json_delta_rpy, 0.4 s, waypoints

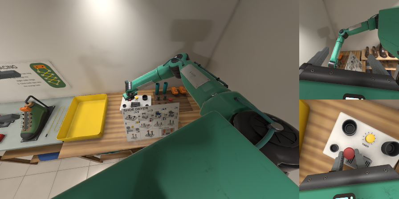R 700 -131 146, 33 5 -94, 15 -99 0, 30. L 430 205 663, -10 -99 -11, -92 13 -37, 110. Base. Head -27 52. Camera 123 -33 856, 55 -28 -79, -46 -89 0

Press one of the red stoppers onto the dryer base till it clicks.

{"right": {"position": {"x": 5.8, "y": 59.6, "z": -35.7}, "rotation": {"roll": -0.4, "pitch": -0.1, "yaw": 7.1}, "grip": 0.25}, "left": {"position": {"x": 0.1, "y": 0.4, "z": -0.3}}, "base": {"forward": 0.2, "left": 0.0, "turn_left": 0.0}}
